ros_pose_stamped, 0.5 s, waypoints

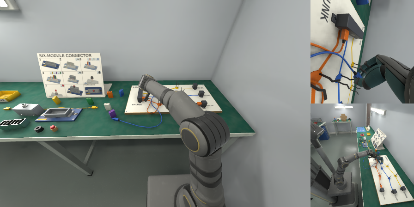R 589 115 93, 33 -65 -68, 89 46 -1, 10, tips 13 25 104, 19 48 105, 3 48 106. Base. Camera 24 156 475, 75 -2 -66, -3 -100 0
pose: {position: {x: 0.5895, y: 0.1154, z: 0.0933}, orientation: {x: 0.477, y: 0.784, z: -0.210, w: 0.337}}
gripper: {position: 0.0104}
thumb: {thumb_x: 0.0131, thumb_y: 0.0245, thumb_z: 0.1041}
index: {index_x: 0.0187, index_y: 0.0475, index_z: 0.1053}
middle: {middle_x: 0.0035, middle_y: 0.0475, middle_z: 0.1058}
base: {forward: 0.0000, left: 0.0000, turn_left: 0.000}

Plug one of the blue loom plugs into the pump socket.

pose: {position: {x: 0.6343, y: 0.0233, z: 0.0923}, orientation: {x: 0.386, y: 0.832, z: -0.168, w: 0.362}}
gripper: {position: 0.0000}
thumb: {thumb_x: 0.0141, thumb_y: 0.0384, thumb_z: 0.1002}
index: {index_x: 0.0173, index_y: 0.0387, index_z: 0.1023}
middle: {middle_x: 0.0034, middle_y: 0.0415, middle_z: 0.1027}
base: {forward: 0.0001, left: -0.0001, turn_left: 0.000}
